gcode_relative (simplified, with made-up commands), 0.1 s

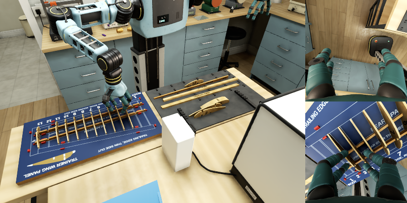R 363 -443 938, -1 0 -100, -74 -67 1, 34, tips 18 -25 131, 19 25 131, -19 25 131, -19 -25 131. L 303 505 1111, 0 0 -100, 0 -100 0, 112, tips 19 66 131, 19 -66 131, -19 -66 131, -19 66 131. Base. Camera 946 -637 1482, -64 40 -66, 55 83 -3

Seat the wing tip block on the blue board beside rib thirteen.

T1 G91 G1 X8.9 Y22.2 Z-0.2 A0.0 B0.3 C-2.5 S33.3
